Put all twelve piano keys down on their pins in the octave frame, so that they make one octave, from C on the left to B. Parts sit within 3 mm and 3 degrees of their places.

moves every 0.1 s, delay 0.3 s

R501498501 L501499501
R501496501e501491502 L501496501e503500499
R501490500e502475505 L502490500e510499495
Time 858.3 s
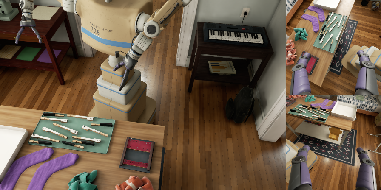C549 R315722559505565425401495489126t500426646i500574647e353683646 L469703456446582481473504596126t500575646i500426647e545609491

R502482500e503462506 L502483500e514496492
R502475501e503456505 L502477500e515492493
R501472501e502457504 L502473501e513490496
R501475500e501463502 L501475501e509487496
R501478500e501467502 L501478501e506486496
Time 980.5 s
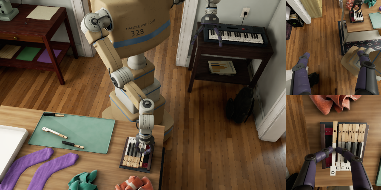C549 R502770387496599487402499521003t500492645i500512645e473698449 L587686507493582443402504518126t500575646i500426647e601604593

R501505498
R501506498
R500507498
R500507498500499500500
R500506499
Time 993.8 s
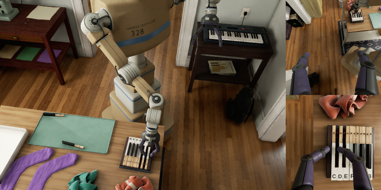C549 R508773387491593463402498519020t500482646i500518646e482697456 L587686507493582443402504518126t500575646i500426647e601604593

R465489500498486496500
R457495501497482497500
R451498501497480498500
R449500502496481501500
R446502503496481503500
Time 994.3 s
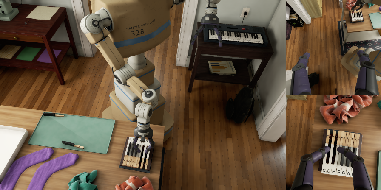C549 R499764387500592461400503505020t500482646i500518646e474708463 L587686507493582443402504518126t500575646i500426647e601604593

R444503503496481505500
R443504504496482507500
R442505505496483509500
R441505506497483510500
R443505507499483509500
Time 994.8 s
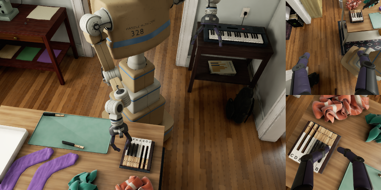C549 R472762390513589457405500470020t500482646i500518646e456720475 L587686507493582443402504518126t500575646i500426647e601604593

R442505508500482509500
R445505509501481507500
R446506510502481506500
R449507510503481504500
R453507510504481501500
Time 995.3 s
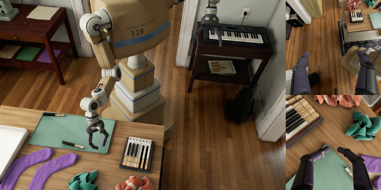C549 R443764394514589458421485441020t500482646i500518646e456721479 L587686507493582443402504518126t500575646i500426647e601604593

R456506509505481498500
R460506509506481496500
R465507508506483495500
R471507506505485494500
R477506504505487494500
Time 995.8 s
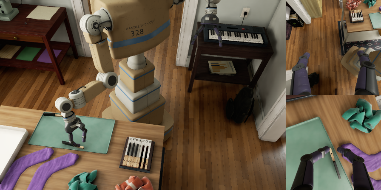C549 R418766400524592468446485417020t500482646i500518646e449719465 L587686507493582443402504518126t500575646i500426647e601604593

R481507503504490495500
R484509503503492496500
R488510501502494497500
R493510499502497498500
R497509498501499499500
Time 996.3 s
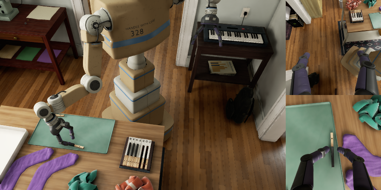C549 R404769404540590484469497405020t500482646i500518646e431714454 L587686507493582443402504518126t500575646i500426647e601604593

hold
hold
hold
R499505498t500502499i500498499
R499508498t500506498i500493498
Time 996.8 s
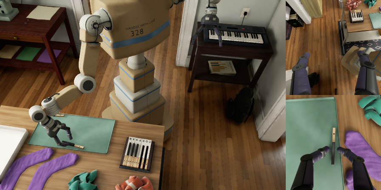C549 R401772405544589489475500403020t500482646i500518646e425713453 L587686507493582443402504518126t500575646i500426647e601604593

R499510498t500501500i500499500
R499511498t500503499i500495499
R499511498t500497501i500503501
R499510498i500503501
R499508498
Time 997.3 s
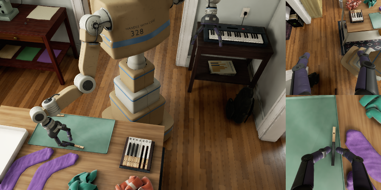C549 R401775405544589489475500403013t500485645i500514645e424713453 L587686507493582443402504518126t500575646i500426647e601604593

R499506498i500502501
hold
hold
hold
Rt500504500i500495500
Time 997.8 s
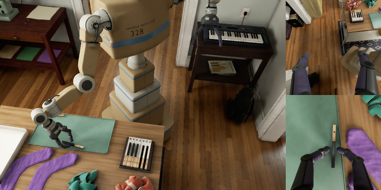C549 R401778406544589489475500403018t500483646i500517646e424712453 L587686507493582443402504518126t500575646i500426647e601604593

hold
Rt500504500i500495500
Rt500504500i500495500
Rt500504500i500495500
Rt500504500i500495500
Rt500504498i500492496
Rt500514493i500478488
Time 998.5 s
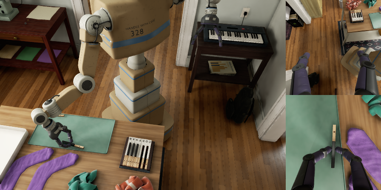C549 R401778406544589489475500403008t500487646i500512647e424713453 L587686507493582443402504518126t500575646i500426647e601604593

Rt500523487i500466478
Rt500524486i500465477
Rt500524486i500465477
hold
hold
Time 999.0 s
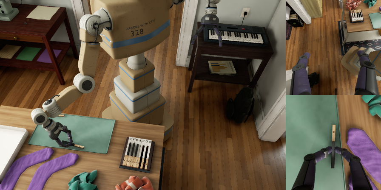C549 R401778406544589489475500403003t500490645i500509646e424713453 L587686507493582443402504518126t500575646i500426647e601604593

hold
Re502502503
R498500497
R498497498
R500490498499501500500
R503482497499502500500
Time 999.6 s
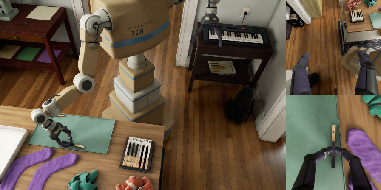C549 R401778405544589489475500403002t500491645i500509646e423712453 L587686507493582443402504518126t500575646i500426647e601604593

R510479495499506501500
R519481492499510502500
R528485490498514502500
R533489489497517502500
R537494489497518502500
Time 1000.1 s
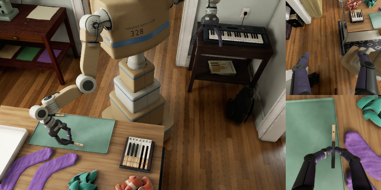C549 R402771405542590486471499404002t500491645i500509646e428713452 L587686507493582443402504518126t500575646i500426647e601604593

R539496489498519501500
R540498489498519500500
R540499489498518499500
R543499489498519498500
R544500489498519497500
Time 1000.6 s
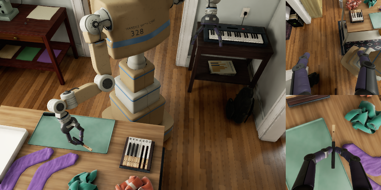C549 R420764400532590471444493418002t500491645i500509646e451715459 L587686507493582443402504518126t500575646i500426647e601604593

R544501489499519497500
R547501490499519496500
R548501491499518495500
R549501491499518495500
R549503493500518496500
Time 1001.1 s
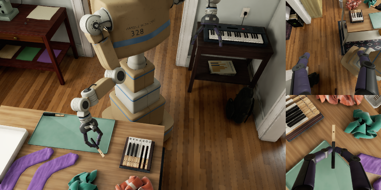C549 R442763395522589459419493442002t500491645i500509646e461719475 L587686507493582443402504518126t500575646i500426647e601604593

R549504495500518496500e456506492
R549505496500519497500
R546506496501518497500
R541506496501517498500
R536504496500515500500
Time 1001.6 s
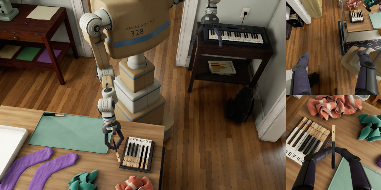C549 R468763391513587452404499472002t500491645i500509646e446724481 L587686507493582443402504518126t500575646i500426647e601604593

R531504496499514501500
R527504496499512501500
R524504496500511501500
R520504497500509501500
R517505497500507501500
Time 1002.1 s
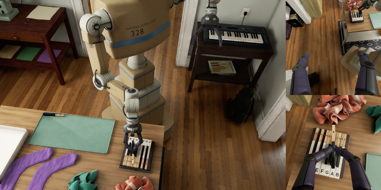C549 R490764391499587450400500503002t500491645i500509646e447719465 L587686507493582443402504518126t500575646i500426647e601604593

R513507498500505501500
R508508498
R503508499500501500500
R501506499
hold
